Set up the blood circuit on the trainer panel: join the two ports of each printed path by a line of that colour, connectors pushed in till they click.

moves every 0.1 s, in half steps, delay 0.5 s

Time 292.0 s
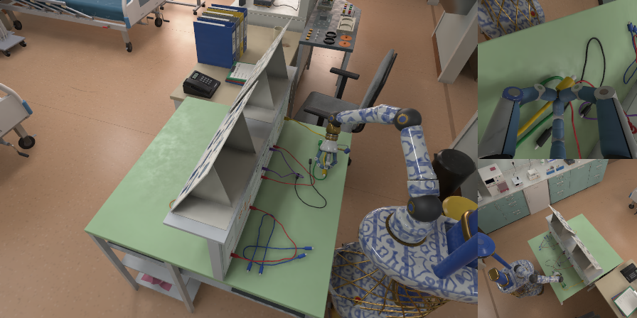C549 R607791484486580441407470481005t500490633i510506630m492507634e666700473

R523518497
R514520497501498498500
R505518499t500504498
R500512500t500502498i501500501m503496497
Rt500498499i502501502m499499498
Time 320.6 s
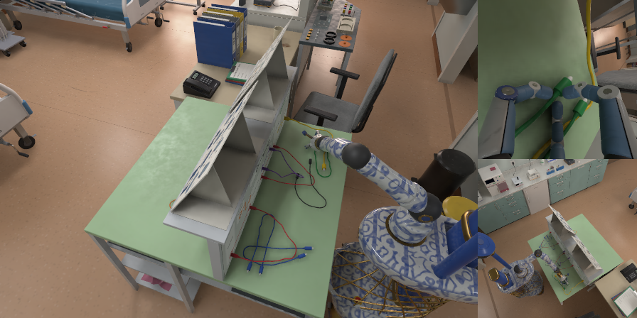C549 R604799538507570571590464526016t500485632i514508633m486508632e605704430

Ri499499500m504497500
Rt500502498i496498498m503498498
R502498501t500504496i493496496m506496495
R502492501t500505496i492496496m506495495
R500484500
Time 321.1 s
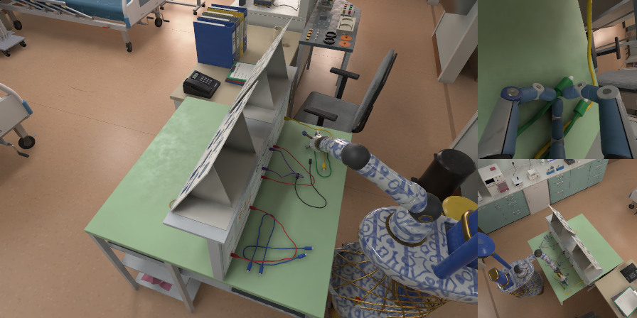C549 R604799538507570571590464526011t500489633i515509633m490506633e605705429

R500478500i497499499
R500476500t500503498i501500501m504496497
R500476500
R500484500
hold
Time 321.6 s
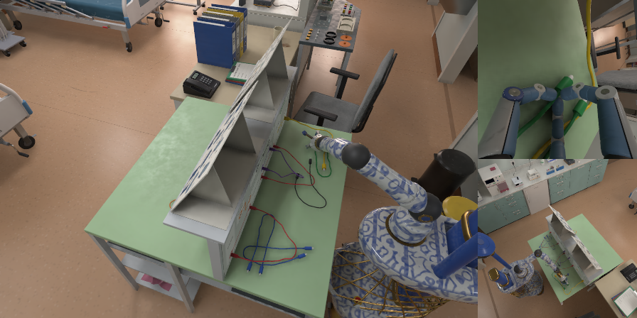C549 R604798538507570571590464526006t500490633i511506631m491506633e605704429

hold
hold
R500480496t500505497i498499499m507495496
R500460493t500507495i495497497m509493493
R501450491m510493493
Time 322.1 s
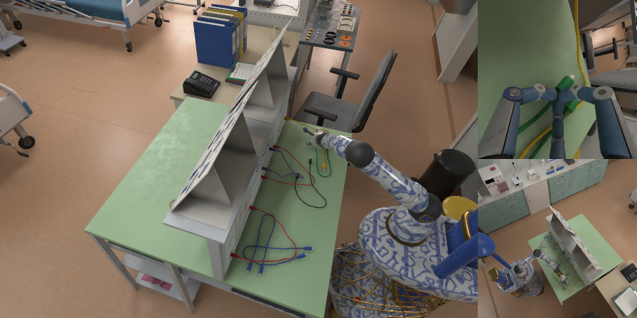C549 R604793538507570571590464526004t500491633i509505630m491506633e607701428

R500450488500498500500t500507495
R500446484503496499500
R501442482503496499500
R502442478500494500500t500507495
R501444475500490500500t500501500i502501504m500499500
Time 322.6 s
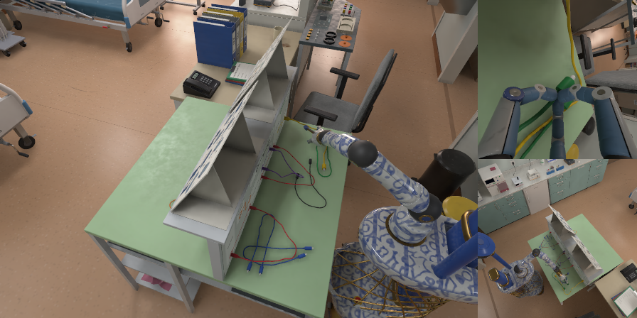C549 R604787537507570571590464526002t500491633i507504629m492506633e608698426

R500442472503488499500i499500504
R499442471503488499500t500501499
R501442471500488500500i497498501
R503444472500488500500t500505497i498499498m505496496
R500444472503488499500t500507496i497498497m507495495
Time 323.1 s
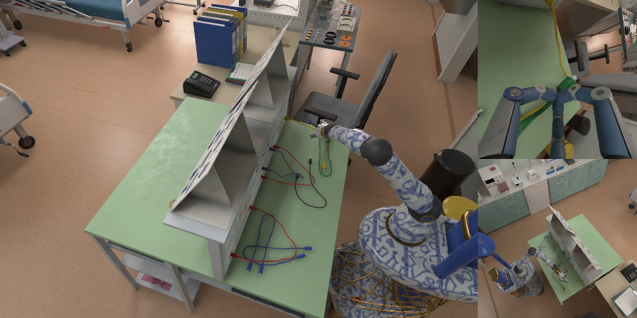C549 R604772532503569572588464530002t500491633i507504629m492506633e615687419

R500442472503488499500
R502442473503488499500i497498498
R503442476502488501500
R502440478502486501500
R503440479503484499500t500506496i497498498m507494495
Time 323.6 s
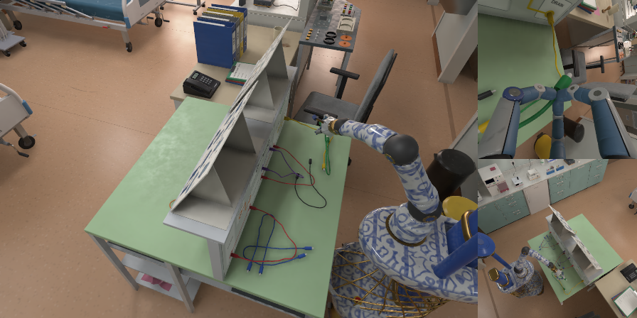C549 R604756523494568574584463540003t500490634i505503632m491507634e627675410

R504438481503482499500i496497497m507494494e579474493
R505438484502482501500t500507495m508494494e586476500
R505442487502484501500i495497496m509493493e578482502
R504446489503484499500t500508494m509493492e554490495
R504446493503482499500t500509494i493496495m510492492e535496484
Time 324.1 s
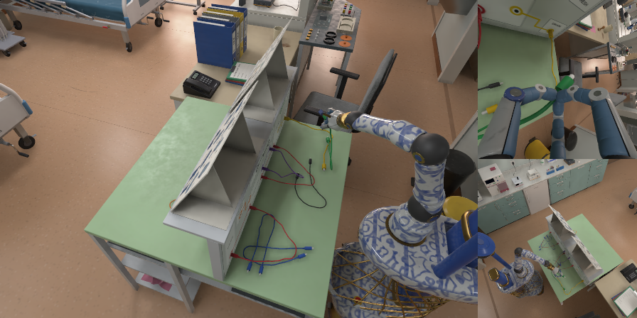C549 R604739516484566574578462550001t500491634i505503631m491507634e642666402

R506440494503480502500t500509493m511492491
R508436495503478502500i492495494
R508436498503478502500t500510493i491495493m512491490
R509438501503478502500t500510492m512491489e503500488
R510438503503478502500t500511492i490494492m513491489e498500492
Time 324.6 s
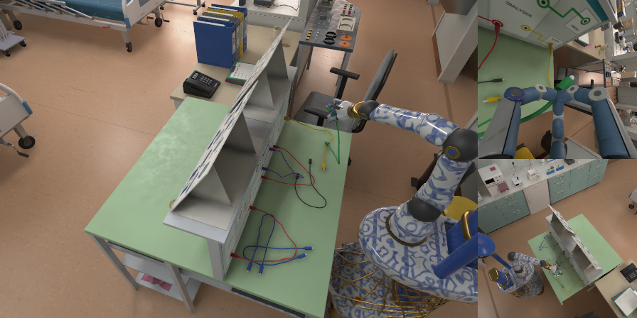C549 R605722512472564571568461562001t500492634i505503631m492507634e662661401

R509438505503476502500i490494491m514490488e499500502
R510438506503476502500t500512491i489493490m514490487e499498509
R509440505503476502500i488493490m515489487e499498513
R508440507503476502500t500513490i488493489m516489486e502500520
R509440508502478504500i487492488m516489485e505500526
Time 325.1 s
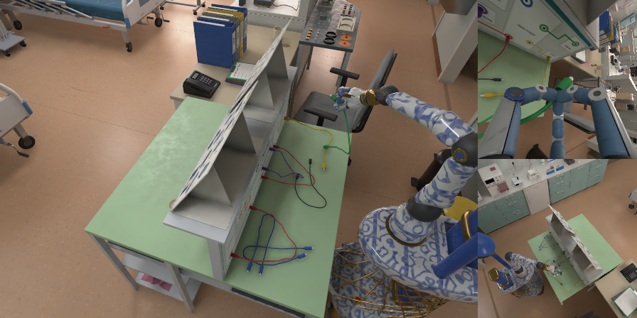C549 R606705512456561566555461574000t500492634i505503631m492507634e667661396

R509442508502478504500t500514489m517488484e508500530
R509442505502476504500i486491487e513500536
R509442505502476504500t500515488i485491486m518488483
R508442507502478504500
R508444507502478504500
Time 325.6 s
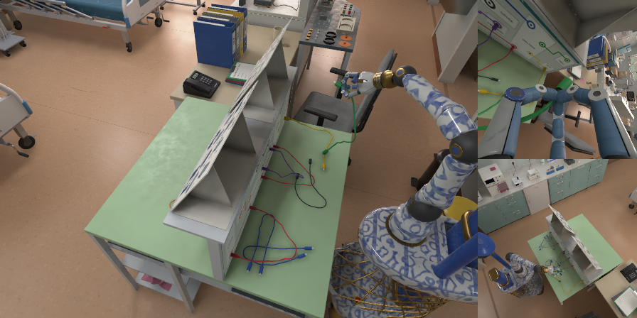C549 R608688513441559556538459583000t500492634i505503631m492507634e667660399

R508444507502478504500t500512491i489493490m514489487
R508444507502478504500t500509493i492494493m511491491
R506448506502478504500t500507495i495496496m508493494
R506456506501482503500t500505497i497498498m505494496
R504472505501490503500
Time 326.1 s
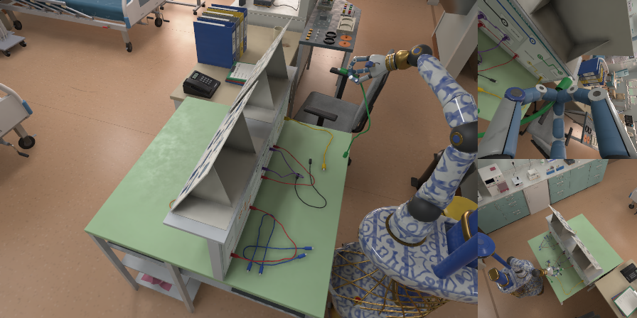C549 R610670514428555541519458589000t500492633i504503631m493507633e674661413

hold
Rt500506496i496497497m506494495
Rt500507495i496497496m507493494
R500500500i495496495m508493493
Rt500508494i494496495m509492492
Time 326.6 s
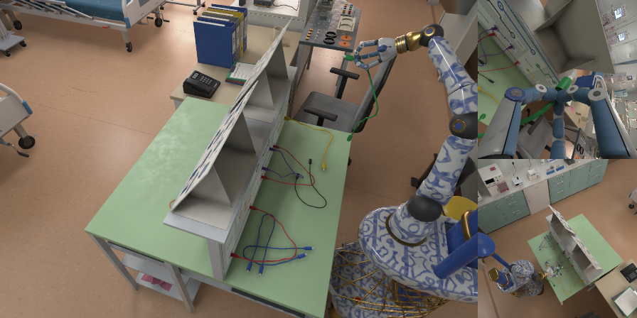C549 R612658515421553530505457590000t500492634i504503632m492507634e681664427

Rt500509494
Rt500509493i493495494m510491491
Rt500510493i492495493m511491491
Ri491494493m511491490
Rt500511492i491494492m512490489
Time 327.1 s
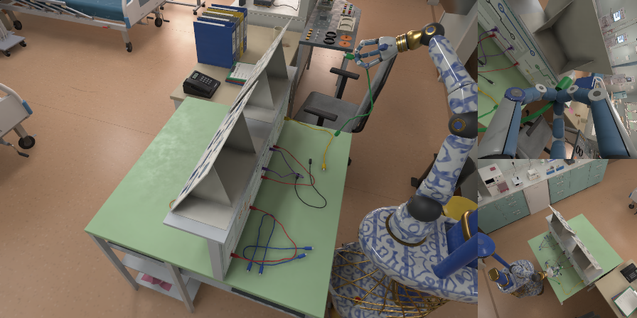C549 R612658515420552529505457590000t500492634i504503632m492507634e682665429

Ri490494492m513490489
Rt500509494i493495494m510492492
Rt500506496i497497497m506494495
hold
Rt500507495i496497496m507493494
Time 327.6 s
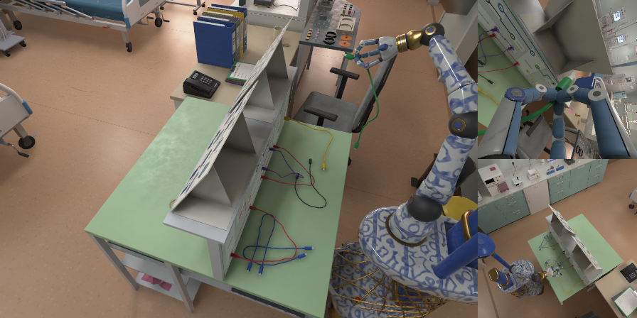C549 R612658515420552529505457590000t500492634i504503632m492507634e682665429

Ri495497496
Rt500508494i494496495m508492493
Rm509492492
Rt500509493i493495494
Rm510491491
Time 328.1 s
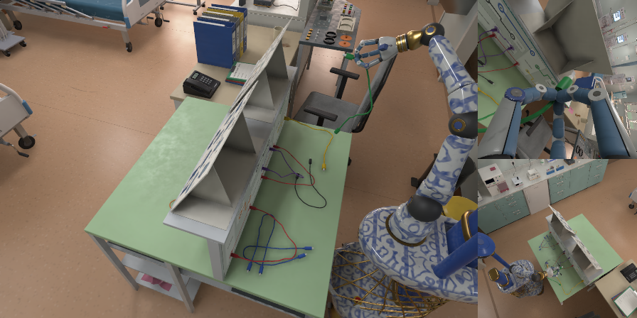C549 R612658515420552529505457590000t500492634i504503632m492507634e682665429

Rt500510493i492495493m511491490
Rt500511492i491494492
Rm512490489
Rt500511491i490493491m513490488
Rt500512491i489493491m514489488
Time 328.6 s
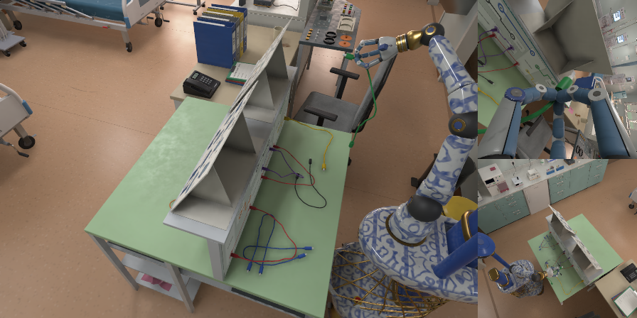C549 R612658515420552529505457590000t500492634i504503632m492507634e682665429

Ri489493490m514489487
Rt500513490i488492489m515489486
Ri487492488m516488485
Rt500514489
Ri486491487m517487484
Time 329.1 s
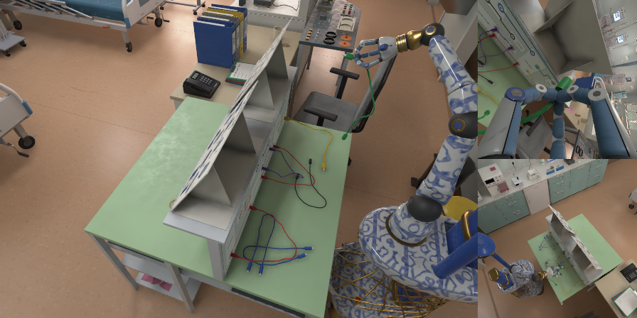C549 R612658515420552529505457590000t500492634i504503632m492507634e682665429

Rt500515488i486491486m517487483
Rt500514489i487492488m516488485
Rt500511492i490494491m513490489
Rt500508494i493495494m509492492
Rt500506496i497497497m506494495
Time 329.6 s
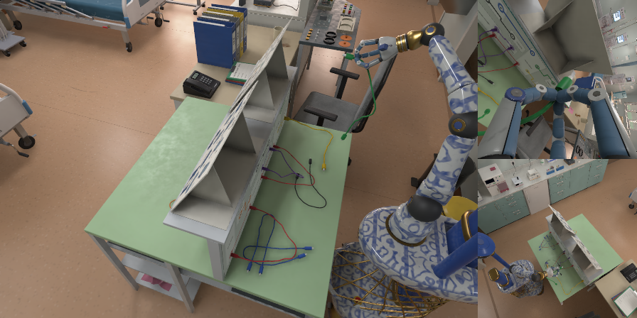C549 R612658515420552529505457590000t500492634i504503632m493507634e682665429

hold
hold
Rt500507495i496497496m507493494
Ri495496496
Rt500508494i494496495m508492493
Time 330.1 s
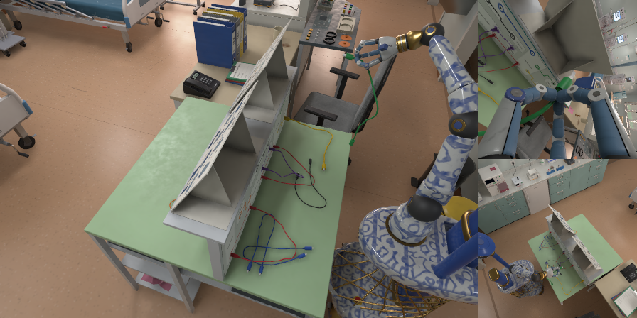C549 R612658515420552529505457590000t500492634i504503632m493507634e682665429

Rm509492492
Rt500509493i493495494m510491491
hold
Rt500510493i492494493m511491491
Rt500511492i491494492m512490489
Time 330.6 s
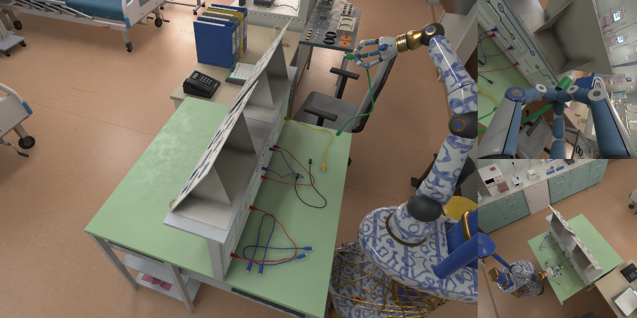C549 R612658515420552529505457590000t500492634i504503632m492507634e682665429

hold
Rt500512491i490493491m513490488
Ri489493490m514489488
Rm514489487
Rt500513490i488492489m515488486
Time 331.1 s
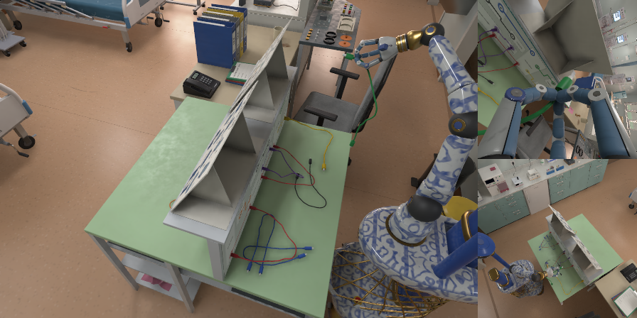C549 R612658515420552529505457590000t500492634i504503632m492507634e682665429

Ri487492488
Rt500514489m516488485
Rt500512491i489493490m513489488
Rt500509494i493495494m510491492
Rt500506496i496497497m507493495
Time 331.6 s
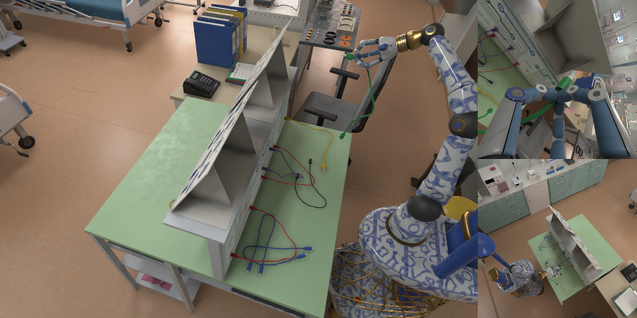C549 R612658515420552529505457590000t500492634i504503632m493507634e682665429

Ri497497497m506494495
Ri496497497
Rt500507495i496497496m507493494
Ri495496495m508493493
Rt500508494i494496495m509492493
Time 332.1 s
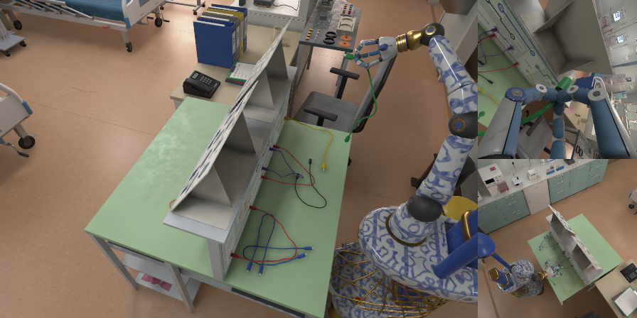C549 R612658515420552529505457590000t500492634i504503632m492507634e682665429

Rt500509494m509492492
Rt500509493i493495494m510491491
Rt500510493i492495493m511491491
Rt500510492i491494492m511490490
Rt500511492m512490489
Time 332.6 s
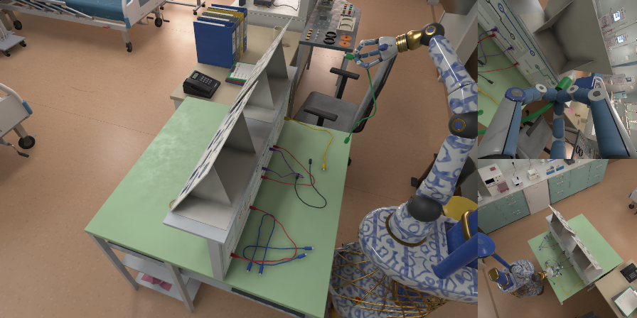C549 R612658515420552529505457590000t500492634i504503632m492507634e682665429

Ri490493491
Rt500512491m513489488
Ri489493490m514489488
Ri490493491m513489488
Rt500509493i492495493m510491491
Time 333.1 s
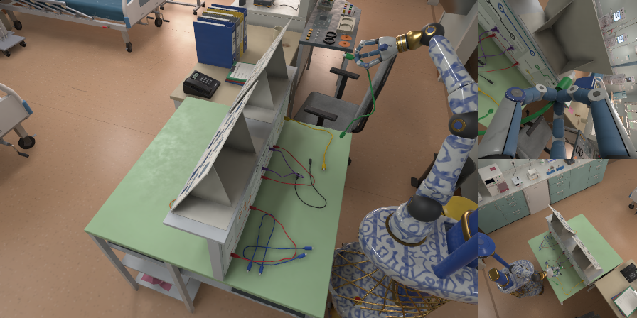C549 R612658515420552529505457590000t500492634i504503632m492507634e682665429

Rt500507495i496497496m507493494
Rt500506496i497497497m506494495
hold
Rm507493494
Rt500507495i495496496
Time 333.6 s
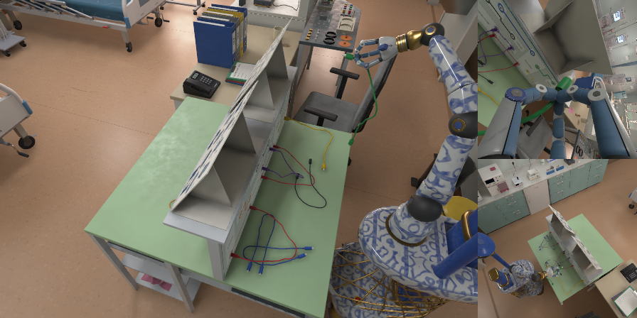C549 R612658515420552529505457590000t500492634i504503632m493507634e682665429

Rt500508494m508492493
Ri494496495m509492493
Rt500509494m510492492
Rt500509493i493495494m510491491
Rt500510493i492494493m511491491
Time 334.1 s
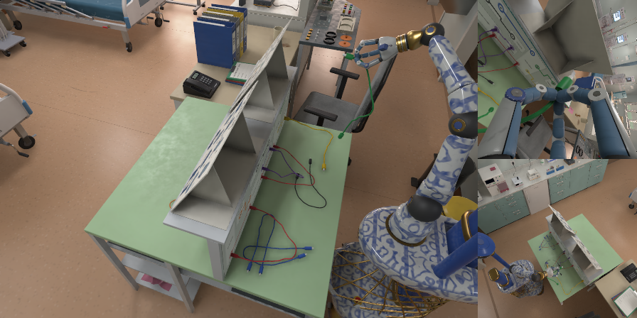C549 R612658515420552529505457590000t500492635i504503632m492507634e682665429

Rt500510492i491494492m512490490
Rt500511492m512490489
Rt500511491i490493491m513490488
Rt500511492m512490489
Rt500511491m513490488
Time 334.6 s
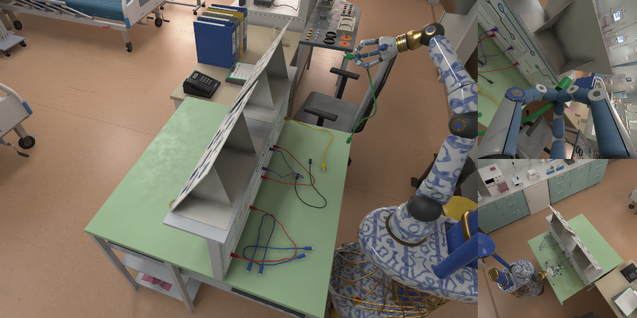C549 R612658515420552529505457590000t500492634i504503632m492507634e682665429

Rt500512491i489493490m514489488
Rm514489487
hold
Rt500513490i488492489m515488486
hold
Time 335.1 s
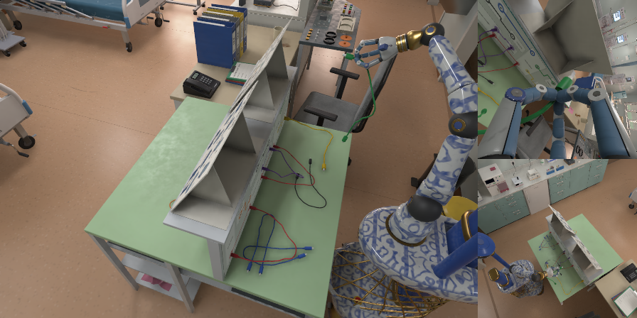C549 R612658515420552529505457590000t500492634i504503632m492507634e682665429

Rt500512491i489493490m514489488
Rt500510493i492494493m511491491
Rt500507495i495496496m508493494
Rt500506496i497497497m506494495
Ri496497496m507493494
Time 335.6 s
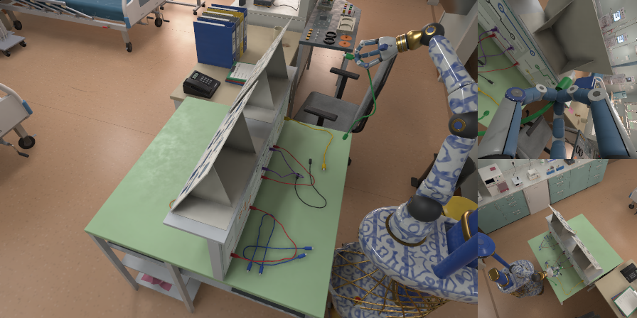C549 R612658515420552529505457590000t500492634i504503632m493507634e682665429

Rt500507495i495496496
Rt500508494m508492493
Ri494496495m509492492
Rt500509493i493495494
Rm510491491
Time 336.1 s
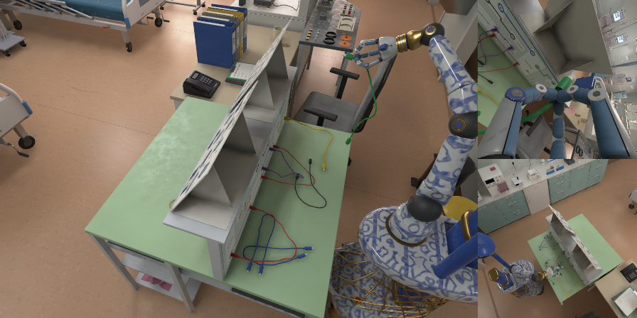C549 R612658515420552529505457590000t500492635i504503632m492507634e682665429

Rt500510493i492494493m511491491
Rt500510492i491494492m512490490
Rt500511492m512490489
Rt500512491i490493491m513490488
Ri489493490m514489488
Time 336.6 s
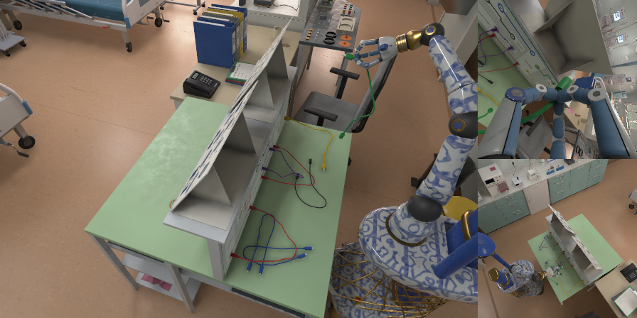C549 R612658515420552529505457590000t500492634i504503632m492507634e682665429

Rt500512490m514489487
Rt500513490i488492489m515488486
Rt500511492i491494492m512490489
Rt500508494i494496495m509492493
Rt500506496i496497497m506494495
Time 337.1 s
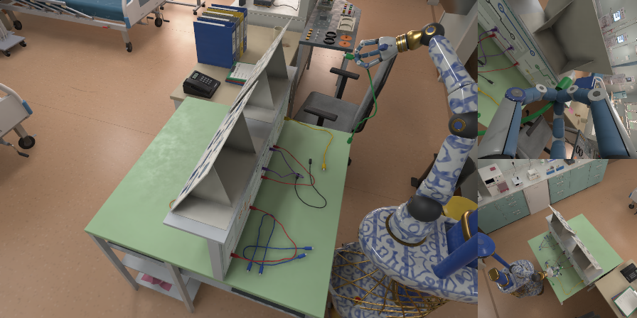C549 R612658515420552529505457590000t500492634i504503632m493507634e682665429

hold
Rt500507495i496497496m507493494
Ri495496495m508492493
Rt500508494i494496495m509492493
Rt500509494m509492492
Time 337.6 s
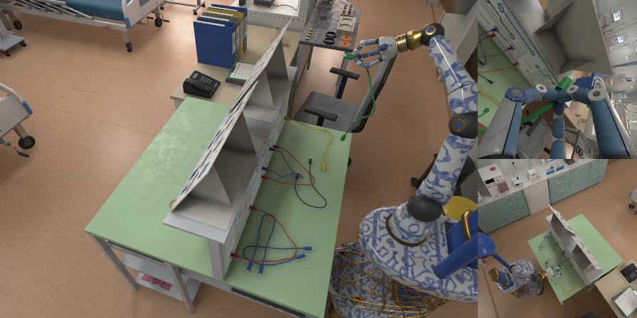C549 R612658515420552529505457590000t500492634i504503632m493507634e682665429

R501500498498498499500t500509493i493495494m510491491
R505506499498492499500t500510493i492495493m511491491
R513514498500486500500t500510492i491494492m511490490
R518520497500480500500t500511492m512490489
R522524494500474500500i490493491
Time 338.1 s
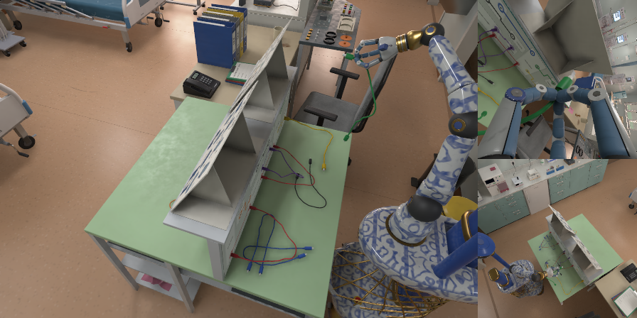C549 R612658515420552529505457590000t500492635i504503632m492507634e682665429

R528528496500468500500t500512491m513489488
R531532495500464500500i489493490m514489488
R531536495500464500500t500513490i488492489m515489486
R530536492500464500500m515488486
R527538493500466500500
